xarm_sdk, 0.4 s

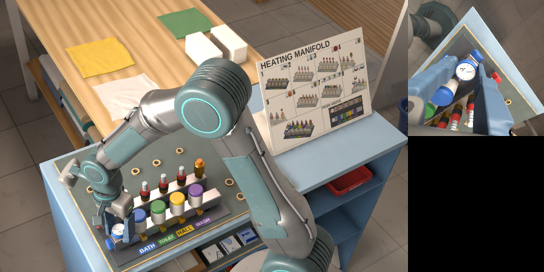R 411 255 73, -1 -1 -100, 85 53 -1, 38. Base. Camera -330 502 1172, 59 -40 -70, -52 -85 5
arm.set_servo_cartesian([410.9, 255.0, 72.7, -179.4, 0.1, 121.8])
arm.set_gripper_position(359)
base.move(0.0, 0.0, 0.0)

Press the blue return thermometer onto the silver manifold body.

arm.set_servo_cartesian([410.4, 255.0, 71.3, -179.4, 0.1, 121.8])
arm.set_gripper_position(492)
base.move(0.1, 0.2, 0.0)
